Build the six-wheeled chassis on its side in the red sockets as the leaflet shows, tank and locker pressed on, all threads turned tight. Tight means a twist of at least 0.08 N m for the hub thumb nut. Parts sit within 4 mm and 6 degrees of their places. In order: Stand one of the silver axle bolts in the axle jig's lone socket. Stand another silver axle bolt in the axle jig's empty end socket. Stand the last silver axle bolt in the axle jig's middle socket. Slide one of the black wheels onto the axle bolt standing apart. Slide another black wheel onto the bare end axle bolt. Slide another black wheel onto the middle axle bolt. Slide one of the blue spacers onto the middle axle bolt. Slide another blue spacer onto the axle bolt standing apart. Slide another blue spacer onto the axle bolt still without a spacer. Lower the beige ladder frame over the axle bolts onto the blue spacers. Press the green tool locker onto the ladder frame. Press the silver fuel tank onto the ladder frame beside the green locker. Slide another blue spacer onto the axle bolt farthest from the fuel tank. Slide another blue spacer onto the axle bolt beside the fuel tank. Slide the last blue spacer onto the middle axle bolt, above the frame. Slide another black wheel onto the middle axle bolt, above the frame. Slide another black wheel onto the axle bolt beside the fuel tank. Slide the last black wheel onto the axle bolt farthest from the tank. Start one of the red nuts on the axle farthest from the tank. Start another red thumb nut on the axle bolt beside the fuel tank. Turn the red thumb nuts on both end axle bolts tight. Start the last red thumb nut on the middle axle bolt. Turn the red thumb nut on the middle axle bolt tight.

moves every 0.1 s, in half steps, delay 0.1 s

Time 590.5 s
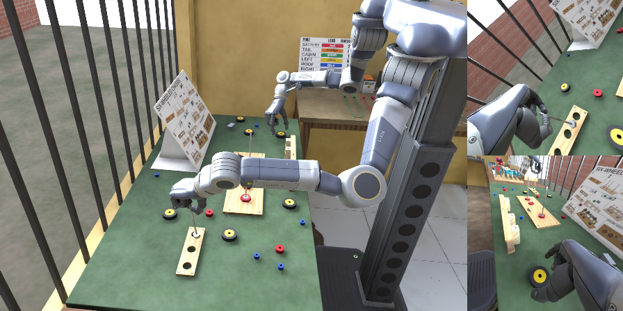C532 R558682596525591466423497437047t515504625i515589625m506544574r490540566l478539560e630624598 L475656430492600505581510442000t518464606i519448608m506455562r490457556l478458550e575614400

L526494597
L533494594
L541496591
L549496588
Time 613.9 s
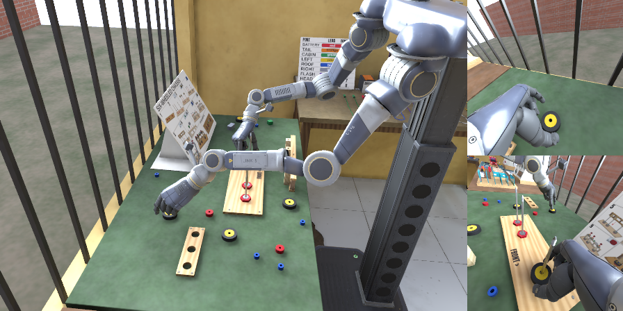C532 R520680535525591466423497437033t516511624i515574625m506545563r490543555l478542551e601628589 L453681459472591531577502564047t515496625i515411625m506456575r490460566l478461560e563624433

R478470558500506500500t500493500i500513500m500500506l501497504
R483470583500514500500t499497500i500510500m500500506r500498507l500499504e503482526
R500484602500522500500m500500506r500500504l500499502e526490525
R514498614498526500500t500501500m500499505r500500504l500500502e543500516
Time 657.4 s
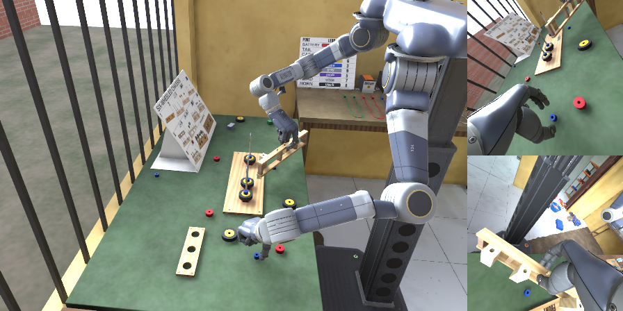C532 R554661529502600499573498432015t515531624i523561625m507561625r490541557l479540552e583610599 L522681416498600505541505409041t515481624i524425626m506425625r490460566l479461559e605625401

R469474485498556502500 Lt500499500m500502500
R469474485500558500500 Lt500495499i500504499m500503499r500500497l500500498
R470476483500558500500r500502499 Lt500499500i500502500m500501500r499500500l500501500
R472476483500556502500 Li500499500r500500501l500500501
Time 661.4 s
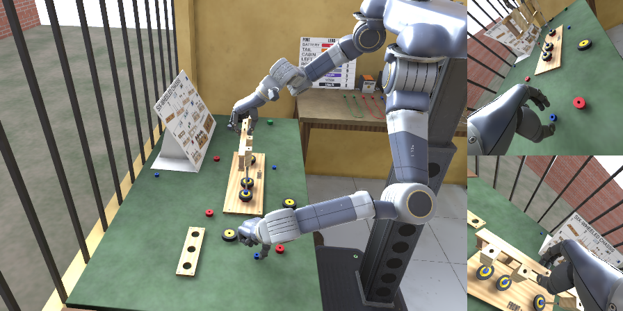C532 R513637507499600500400499510014t515531624i525561625m507561625r490543556l478541551e568616572 L522681416498600505541505409034t515478624i524429625m506429625r490460566l479461560e605625401

R502502500
R502506500
R502508502
R502508502
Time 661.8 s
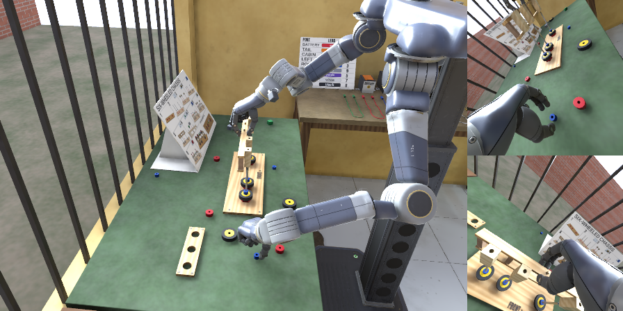C532 R513638506499600500401499510014t515531624i525561625m507561625r490543556l478541551e568616572 L522681416498600505541505409034t515478624i524429625m506429625r490460566l479461560e605625401

R502506502
hold
R504500502
hold
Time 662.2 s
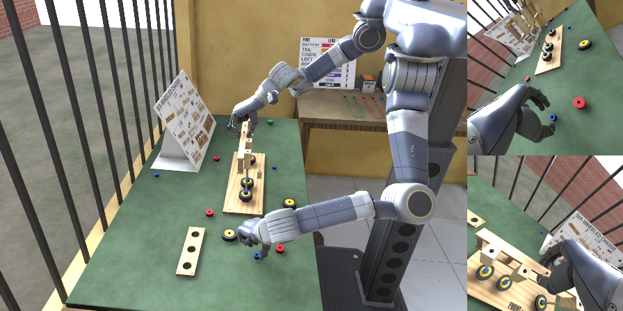C532 R513639506499600500401499510014t515531624i525561625m507561625r490543556l478541551e569617572 L522681416498600505541505409034t515478624i524429625m506429625r490460566l479461560e605625401

hold
hold
Rt504522492i498490497m498489496
hold
hold
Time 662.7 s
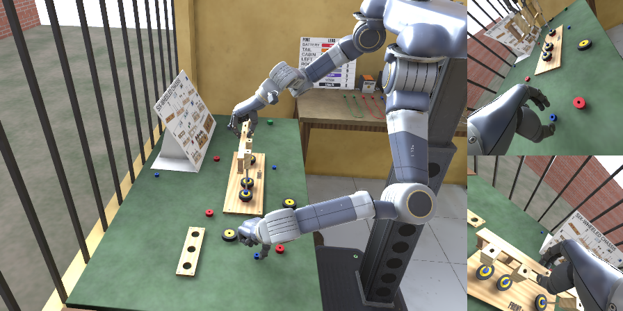C532 R513639506499600500401499510015t516531624i525561625m506561625r490543556l478541551e569617572 L522681416498600505541505409034t515478624i524429625m506429625r490460566l479461560e605625401

R502498504
hold
hold
hold
R504486500
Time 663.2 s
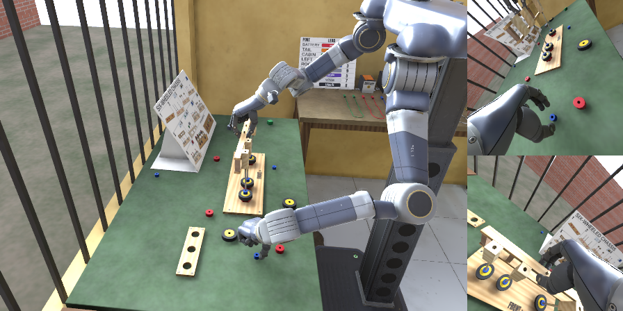C532 R513639507499600500401499510014t517531624i525561626m505560625r490543556l478541551e569617572 L522681416498600505541505409034t515478624i524429625m506429625r490460566l479461560e605625401

R504476500
R502480502t501522492i498488496m500491496
R502490502
hold
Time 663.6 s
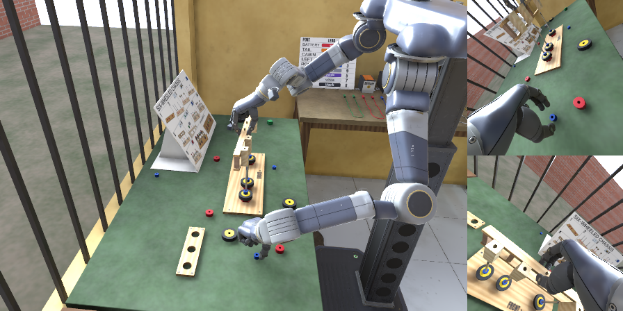C532 R513636507499600500401499510014t517531624i525561626m505560625r490543556l478541551e568616571 L522681416498600505541505409034t515478624i524429625m506429625r490460566l479461560e605625401

hold
hold
hold
hold
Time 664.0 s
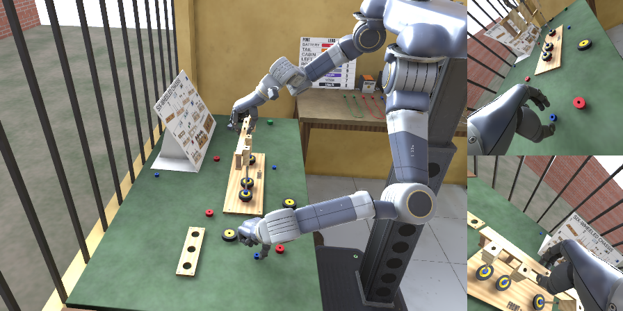C532 R513636507499600500401499510014t516531624i525561626m505561625r490543556l478541551e568616571 L522681416498600505541505409034t515478624i524429625m506429625r490460566l479461560e605625401

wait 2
R504498500500498502500
hold
R502498502500498500500
R502498502500496500500
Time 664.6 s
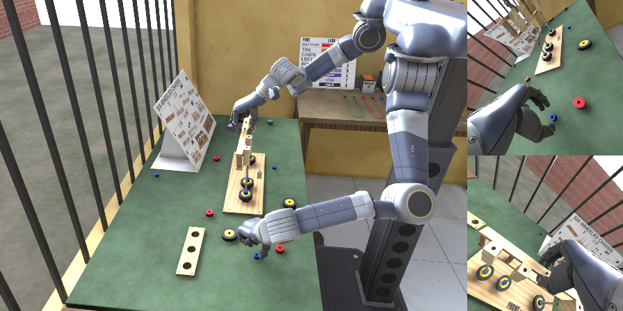C532 R514636506498600500400498509014t516531624i525561626m505561625r490543556l478541551e568616572 L522681416498600505541505409034t515478624i524429625m506429625r490460566l479461560e605625401

hold
R502498502500498502500
R502498502500498502500
hold
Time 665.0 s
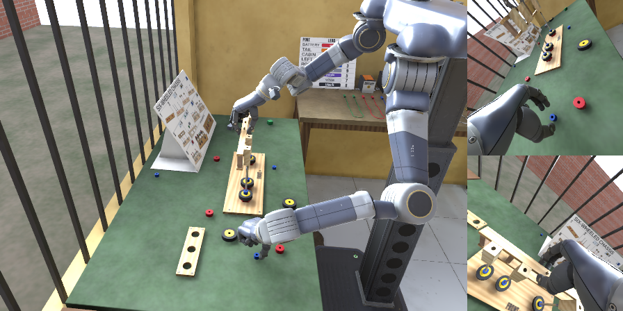C532 R513636507498600500400498507014t516531624i525561626m505561625r490543556l478541551e568616572 L522681416498600505541505409034t515478624i524429625m506429625r490460566l479461560e605625401

R504500500498498500500
hold
R502500502500498500500t500522492
R502502502
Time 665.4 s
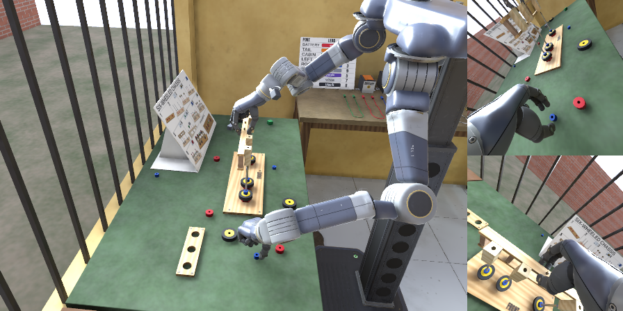C532 R513636506498600499400498506014t516531624i525561626m505561625r490543556l478541551e569616573 L522681416498600505541505409034t515478624i524429625m506429625r490460566l479461560e605625401

hold
hold
hold
R504500502500500502500
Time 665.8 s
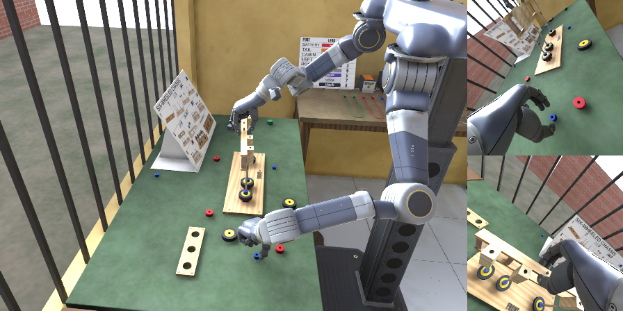C532 R513636506498600499400498505014t514532624i525561625m505561626r490543556l478541551e569616573 L522681416498600505541505409034t515478624i524429625m506429625r490460566l479461560e605625401

R504502504502500502500
R504502504
R502504502t503521493m500489496
R502506500
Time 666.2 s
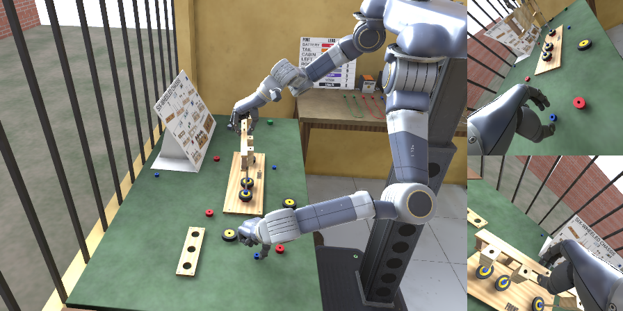C532 R514637507497600500400497505014t514532624i525561625m505561626r490543556l478541551e569617573 L522681416498600505541505409034t515478624i524429625m506429625r490460566l479461560e605625401

R502508500
R502508502e500498504
R504506502
R504506502
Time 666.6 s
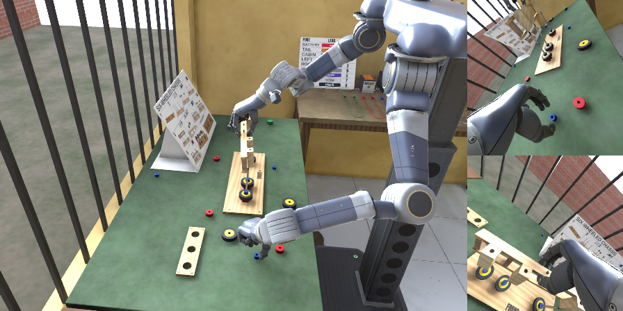C532 R513639507497600500400497505014t515532624i525561625m506561626r490543556l478541551e570617573 L522681416498600505541505409034t515478624i524429625m506429625r490460566l479461560e605625401

hold
hold
hold
R504492502t503521493i497488495m500488494
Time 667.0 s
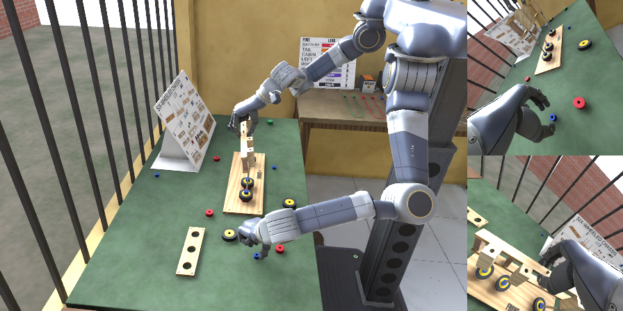C532 R513639507497600500400497505014t515532624i525561626m506562626r490543556l478541551e570617573 L522681416498600505541505409034t515478624i524429625m506429625r490460566l479461560e605625401

R504482502
R502482502
R502488502
hold
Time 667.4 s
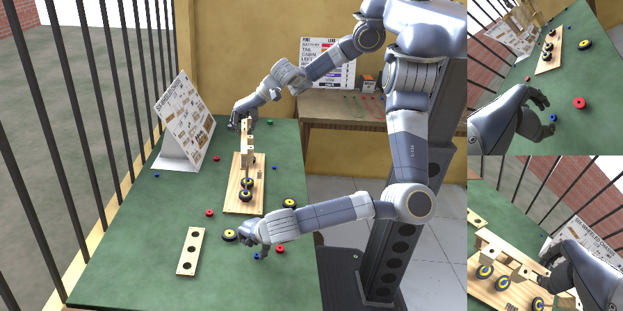C532 R513636507497600500400497505014t515531624i524560625m506560625r490543556l478541551e569616573 L522681416498600505541505409034t515478624i524429625m506429625r490460566l479461560e605625401

hold
Rt504523492i498489497m499490496
hold
R502498500500502500500
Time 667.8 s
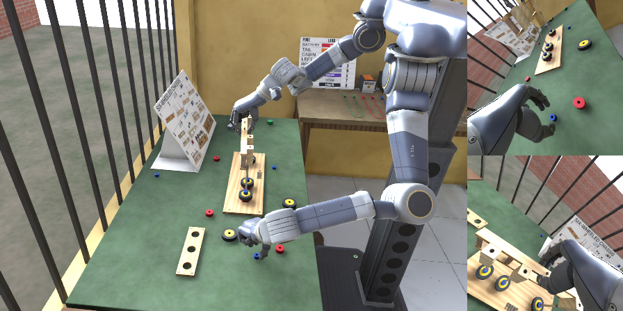C532 R513636507497600500400497505015t515531624i524560625m506560625r490543556l478541551e569616573 L522681416498600505541505409034t515478624i524429625m506429625r490460566l479461560e605625401

hold
R502498502500502500500
hold
R502498502500502500500
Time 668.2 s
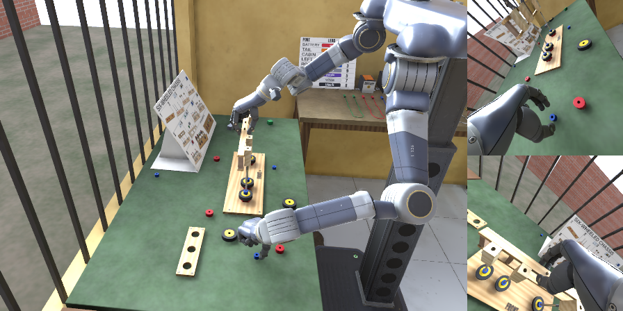C532 R513636507497600500400497507015t516531624i524561626m506560625r490543556l478541551e568616573 L522681416498600505541505409034t515478624i524429625m506429625r490460566l479461560e605625401

R502498500500504500500
hold
R502498500502502500500
R502498502502504500500t502522492i498488495
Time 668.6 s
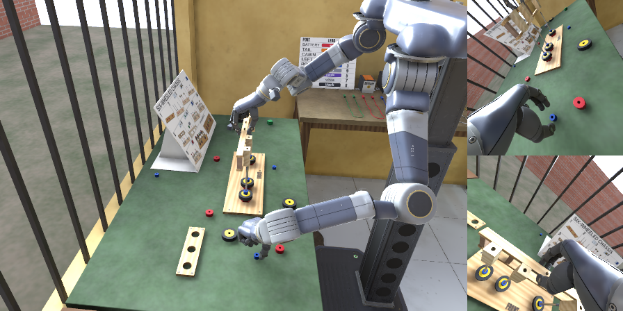C532 R513636506497600501400497509015t516531624i524561626m506560625r490543556l478541551e568616572 L522681416498600505541505409034t515478624i524429625m506429625r490460566l479461560e605625401

hold
R504498500500502500500
hold
R502500502500502500500
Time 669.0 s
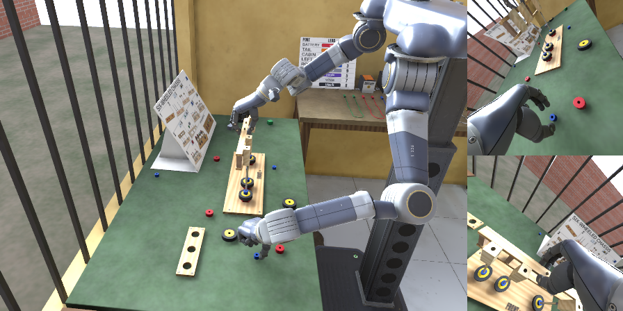C532 R513636506497600502401497511014t516531624i524560625m506560625r490543556l478541551e567616571 L522681416498600505541505409034t515478624i524429625m506429625r490460566l479461560e605625401

R502502502
hold
hold
R502500502
hold
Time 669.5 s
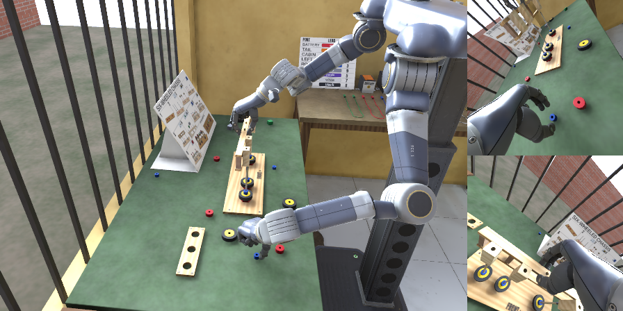C532 R513636506497600502401497512014t516531624i524560625m506560625r490543556l478541551e567616571 L522681416498600505541505409034t515478624i524429625m506429625r490460566l479461560e605625401

hold
Rt501522492i498489496
hold
hold
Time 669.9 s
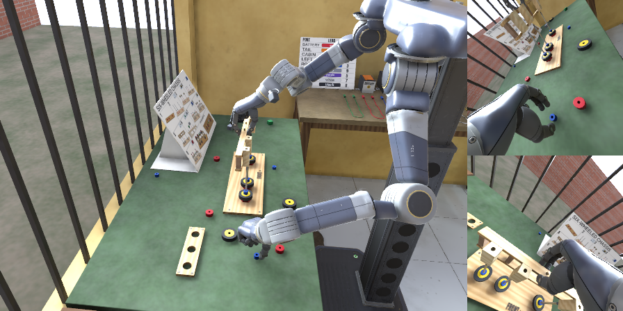C532 R513637506497600502401497512014t515531624i524560625m506560625r490543556l478541551e567616571 L522681416498600505541505409034t515478624i524429625m506429625r490460566l479461560e605625401

hold
R504498502500498500500
hold
R502498502500496500500
hold
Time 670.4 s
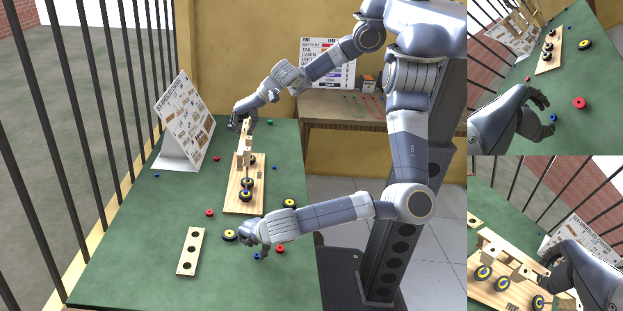C532 R513637506497600502401497511014t515531624i523560625m506560626r490543556l478541551e567616571 L522681416498600505541505409034t515478624i524429625m506429625r490460566l479461560e605625401

R504498502498498500500
R504498502498498500500
R502498502500496500500
hold
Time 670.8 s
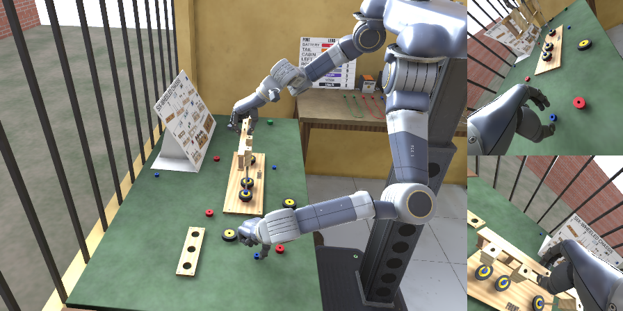C532 R513637507498600501400498509014t515531624i523560625m506560626r490543556l478541551e568616572 L522681416498600505541505409034t515478624i524429625m506429625r490460566l479461560e605625401

hold
hold
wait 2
R504498500
R504498500500502502500
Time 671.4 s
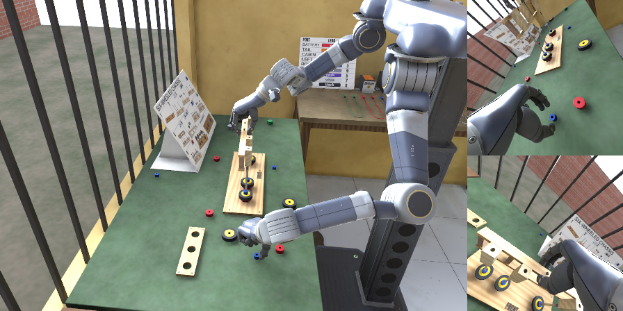C532 R513637507498600501400498507014t515531624i523560625m506560626r490543556l478541551e568616572 L522681416498600505541505409034t515478624i524429625m506429625r490460566l479461560e605625401

hold
R504498500500502502500
hold
hold
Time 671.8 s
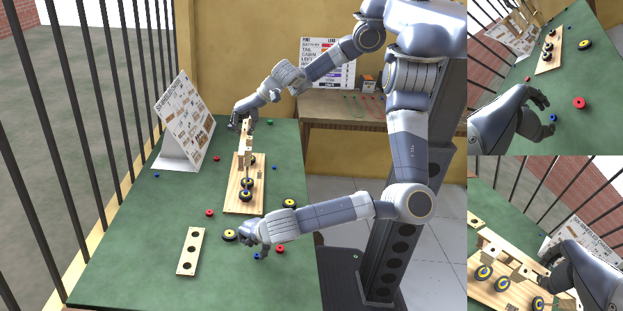C532 R513637506496600501400496509014t515531624i523560625m506560626r490543556l478541551e568616572 L522681416498600505541505409034t515478624i524429625m506429625r490460566l479461560e605625401

hold
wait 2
R502500502
R500502504500502498500
R502502504
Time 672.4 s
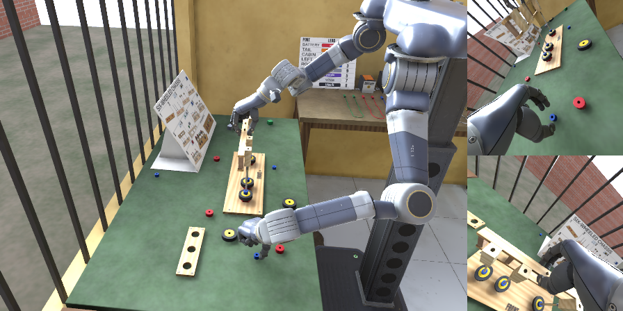C532 R513637506496600502400496509014t515531624i523560625m506560626r490543556l478541551e568616572 L522681416498600505541505409034t515478624i524429625m506429625r490460566l479461560e605625401

R502502502500500500500
R502506500
R504508500
R504508502
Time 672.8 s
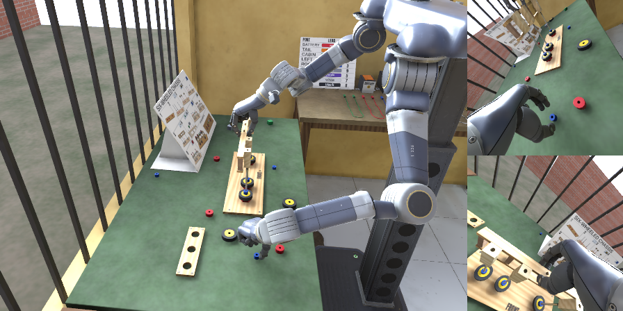C532 R513638506497600502400497509014t515531624i523560625m506560626r490543556l478541551e568617571 L522681416498600505541505409034t515478624i524429625m506429625r490460566l479461560e605625401

R502506502
R502502502
hold
hold
R504514502e504500504
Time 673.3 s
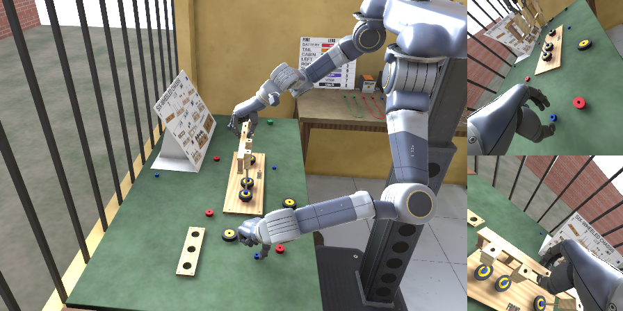C532 R513640506497600502400497509014t515531624i523560625m506560626r490543556l478541551e569617571 L522681416498600505541505409034t515478624i524429625m506429625r490460566l479461560e605625401

R502532502
R502550502
R504564502
R502568502
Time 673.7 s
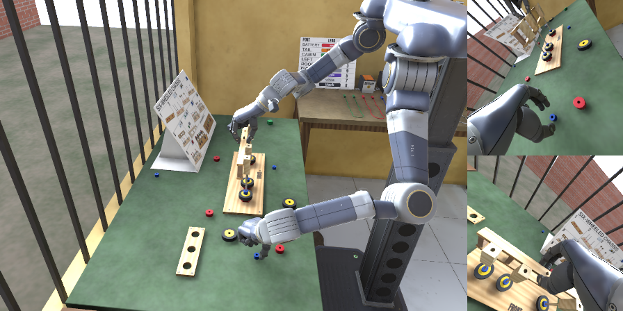C532 R513647506497600502400497509014t515531624i523560625m506560626r490543556l478541551e572619572 L522681416498600505541505409034t515478624i524429625m506429625r490460566l479461560e605625401

R502566502e524518504
R502554502e516512504
R502536502e512508501
R502516502
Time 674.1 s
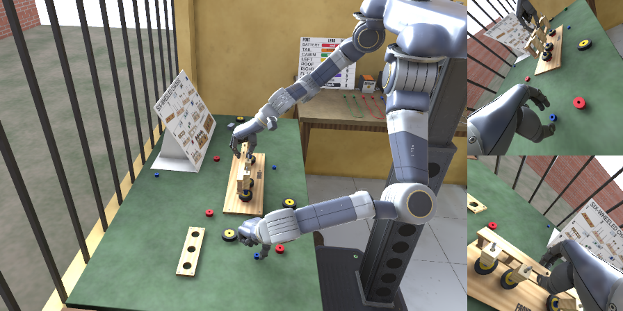C532 R513661506497600502400497509014t515531624i523560625m506560626r490543556l478541551e577624573 L522681416498600505541505409034t515478624i524429625m506429625r490460566l479461560e605625401

hold
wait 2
Rt501511497i499495499m500495498
Rt501500500i500499500m500499500
R502494500t500499500i500501500m500501500
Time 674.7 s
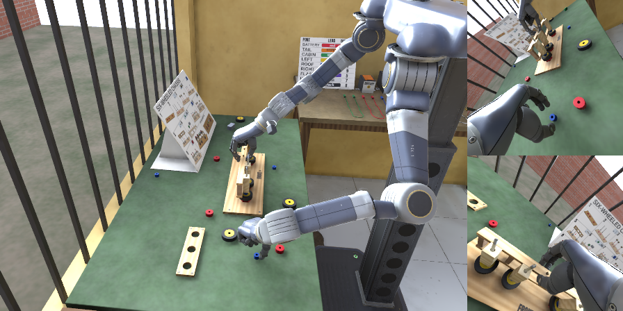C532 R513663507497600502400497509015t515531624i523561625m506561626r490543556l478541551e578624573 L522681416498600505541505409034t515478624i524429625m506429625r490460566l479461560e605625401

R504490502t500498500i500503500m500503500
R505476513t500497500i500504500m500504500
R503458526t500493500i500508500m500509500r500499502l500499501
R503438545t500489500i500512500m500513500r500496504l501497503
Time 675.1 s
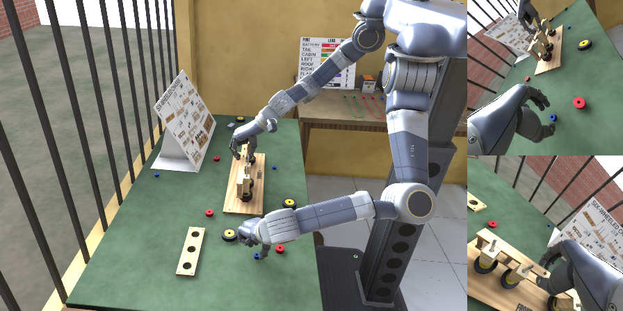C532 R513661507497600502401497509021t515528625i524564626m506564626r490543556l478541551e578624573 L522681416498600505541505409034t515478624i524429625m506429625r490460566l479461560e605625401

R502430562500502500500i500510500r500499505l501498505e502486538
R500442578500506500500i500506500r500499503e511486547
R497462592500508500500r500500502l500500502
R493484606500510500500r500500502l500500502
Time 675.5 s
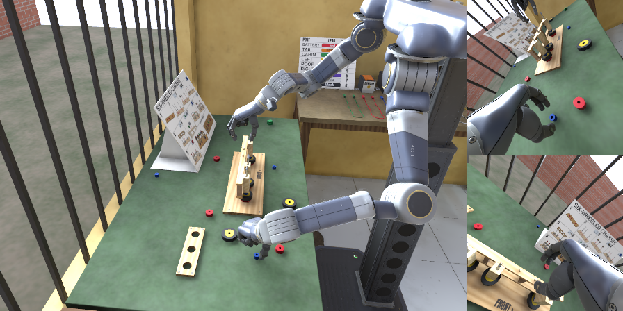C532 R513647520497600502401496512043t515517625i524576626m506576626r490541561l479539556e580622581 L522681416498600505541505409034t515478624i524429625m506429625r490460566l479461560e605625401

R490502614500512500500r500500502e554504544
R488512617500514500500r500500502e554502540
R488516615500514500500r500500502l501500502e553502534
R488522613500514500500r500500502e550504525
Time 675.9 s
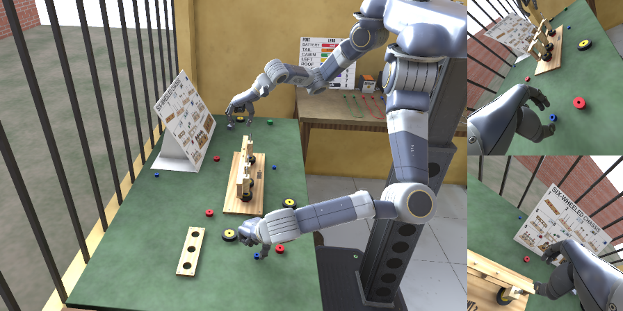C532 R511647545497600502402496520045t515517625i524576626m506577626r490541563l478539557e592623591 L522681416498600505541505409034t515478624i524429625m506429625r490460566l479461560e605625401

R488528613500514500500r500500502e544502519
R489532611500514500500l500500501e541502516
R489538607500514500500e533500511
R489546605500514500500e527500509
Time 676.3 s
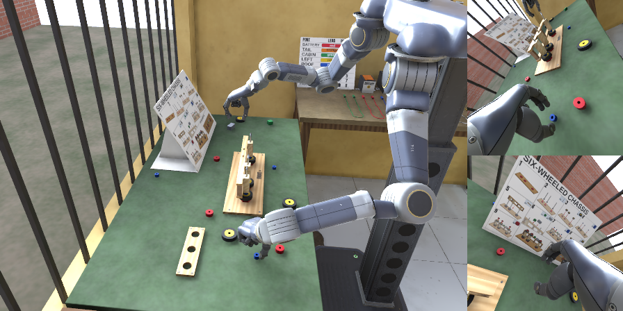C532 R508653570497600501405497531045t515517625i524576626m506577626r490541565l479539559e602623596 L522681416498600505541505409034t515478624i524429625m506429625r490460566l479461560e605625401

R489552605500514500500e521500506
R489554603500514502500e513498507
R490554601500514502500
R490552597500514500500
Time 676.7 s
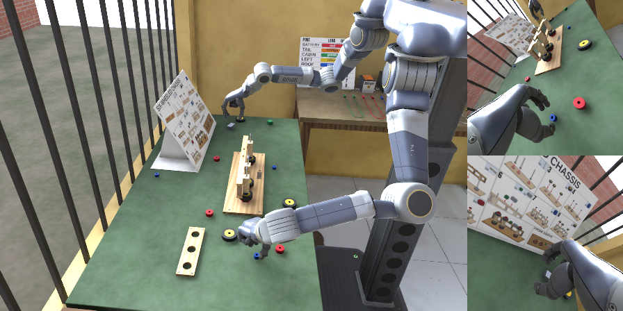C532 R505665594498600501409497541045t515517625i524576626m506577626r490541566l479539560e607623598 L522681416498600505541505409034t515478624i524429625m506429625r490460566l479461560e605625401

R491550588500512500500
R494548556500508502500
R500542524
R501526506e496500500
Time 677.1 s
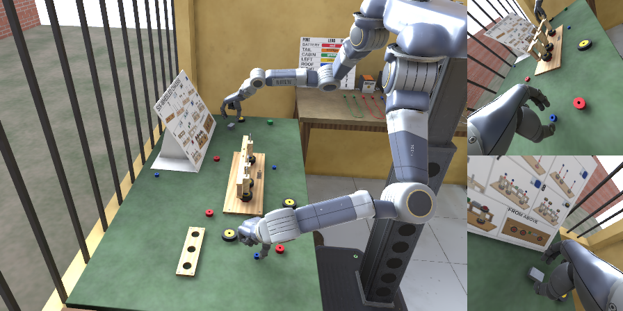C532 R503676612498600500413498549045t515517625i524576626m506577626r490541566l479539560e606622599 L522681417498600505541505409034t515478624i524429625m506429625r490460566l479461560e605625401

R500508500
hold
R502500498
hold
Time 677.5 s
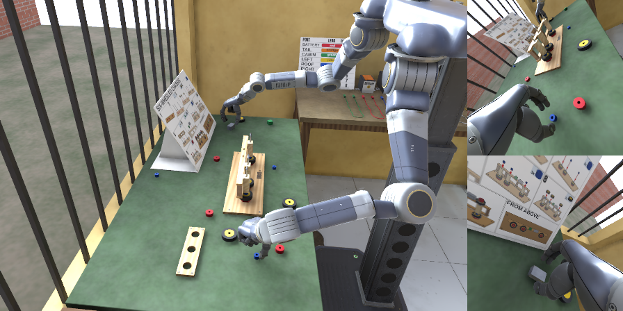C532 R502680613497600501413497549045t515517625i524576626m506577626r490541566l479539560e606622598 L522681416498600505541505409034t515478624i524429625m506429625r490460566l479461560e605625401

hold
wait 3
R500498498
hold
hold
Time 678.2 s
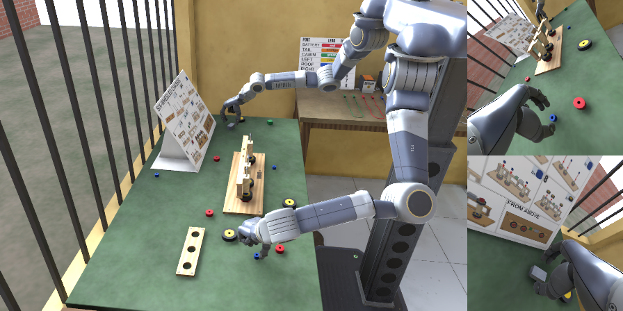C532 R502680613497600501413497549045t515517625i524576626m506577626r490541566l479539560e606622598 L522681416498600505541505409034t515478624i524429625m506429625r490460566l479461560e605625401

hold
R504500504t500506500i500494500m500494500
R503504506
R504512504t500505500i500494500m500494500
R502518500t500505500i500494500m500494500
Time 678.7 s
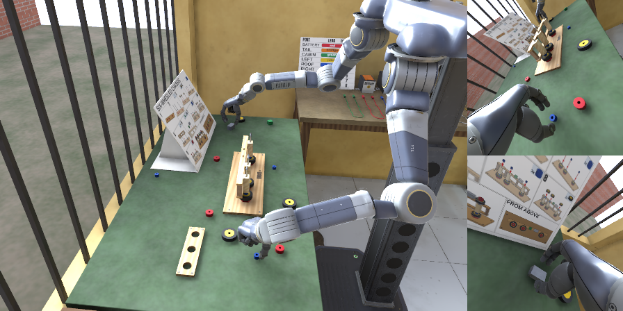C532 R503681613498600501413497549036t515521625i524572626m506572626r490541566l479539560e606622598 L522681416498600505541505409034t515478624i524429625m506429625r490460566l479461560e605625401

R502522498t500505500i500494500m500494500
R502522500t500505500i500494500m500494500
R502514500t500505500i500494500m501494500
R502506500t500505500i500494500m501494500
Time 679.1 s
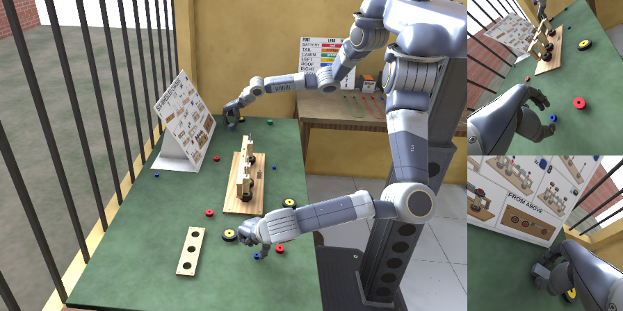C532 R503685613497600501413497549023t515526625i524565626m506565626r490541566l479539560e605623597 L522681416498600505541505409034t515478624i524429625m506429625r490460566l479461560e605625401

Rt500501500
Rt501509497i499496498m499496497l500501499
Rt502518494i499493496m499492495r500500497l500500498
Rt502525491i498490496m499490495l501500497
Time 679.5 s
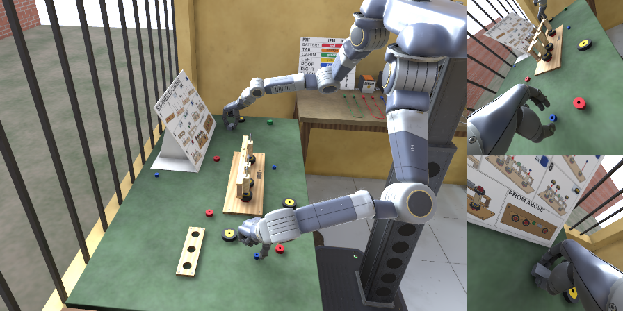C532 R503686613497600501413497549019t515527625i524561626m507561626r490541566l479539559e605623597 L522681416498600505541505409034t515478624i524429625m506429625r490460566l479461560e605625401

R500496498t502523492r500500497l501500497
R499478492500498500500i498489497r500500497
R496460478i498488496m499489495l501500498
R488456442502494500500r500500497l500500498e490496501
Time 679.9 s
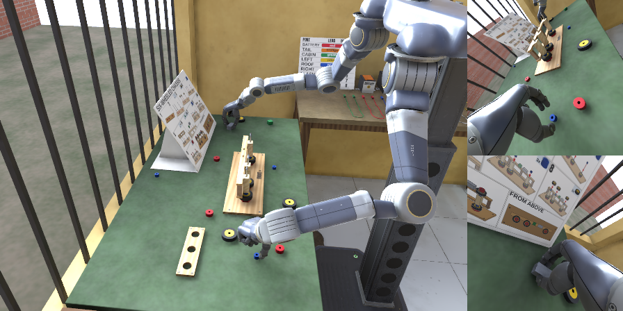C532 R502684612497600501412497548017t516530624i523562625m506561625r490541562l479539556e605623597 L522681416498600505541505409034t515478624i524429625m506429625r490460566l479461560e605625401

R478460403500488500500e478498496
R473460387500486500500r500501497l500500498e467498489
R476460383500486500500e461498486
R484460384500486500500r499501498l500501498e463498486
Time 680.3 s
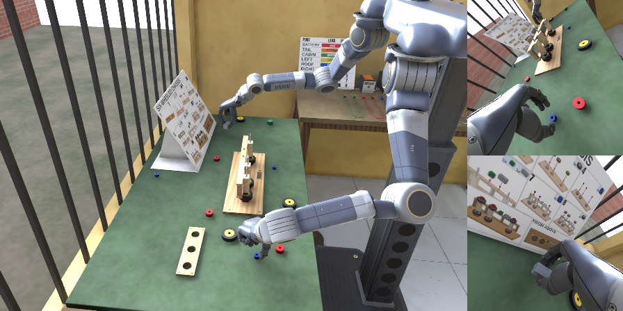C532 R498675594497600501409497542016t515530624i523561625m505561625r490541559l479539554e601623596 L522681416498600505541505409034t515478624i524429625m506429625r490460566l479461560e605625401

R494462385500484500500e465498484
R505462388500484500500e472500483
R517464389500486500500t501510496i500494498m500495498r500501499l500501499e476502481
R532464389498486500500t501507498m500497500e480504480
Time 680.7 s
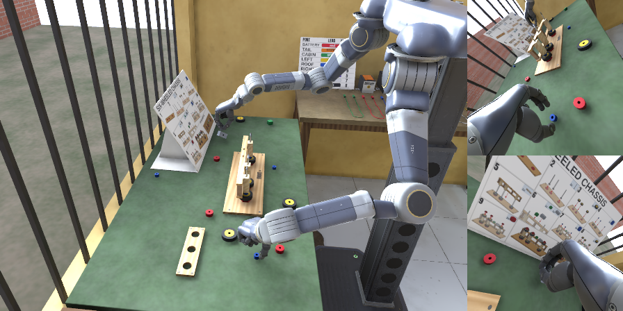C532 R496667568497600501405497531000t516545619i522554623m505552621r490542557l478540552e594623592 L522681416498600505541505409034t515478624i524429625m506429625r490460566l479461560e605625401

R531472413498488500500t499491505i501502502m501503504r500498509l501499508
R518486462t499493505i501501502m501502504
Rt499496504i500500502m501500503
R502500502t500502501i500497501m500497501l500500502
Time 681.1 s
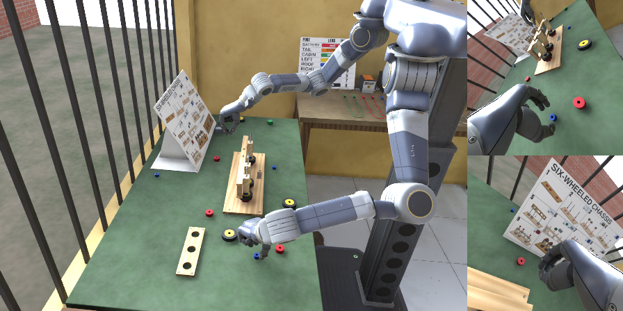C532 R501661550497600501403497523000t515539623i524555625m506554625r490540564l479539558e592624589 L522681416498600505541505409034t515478624i524429625m506429625r490460566l479461560e605625401

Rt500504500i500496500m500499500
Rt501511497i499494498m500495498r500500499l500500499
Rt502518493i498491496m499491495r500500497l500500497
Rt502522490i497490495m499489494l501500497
